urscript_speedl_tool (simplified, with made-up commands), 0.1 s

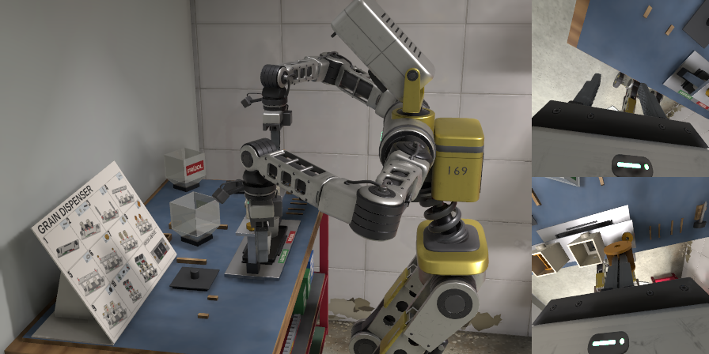R 11 597 1811, 0 100 0, 20 0 98, 1. L -28 651 1317, -1 100 0, -9 0 100, 66. Base. Camera 1628, -1 35 94, 100 3 0

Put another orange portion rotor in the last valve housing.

right: speedl(in_tool([0.022, -0.136, -0.052, 0.00, 0.00, 0.00]), a=5)
right: rq_move(255)
left: speedl(in_tool([0.000, 0.000, 0.000, 0.00, 0.00, 0.00]), a=5)
left: rq_move(102)
set_base([0.000, 0.000, 0.00])
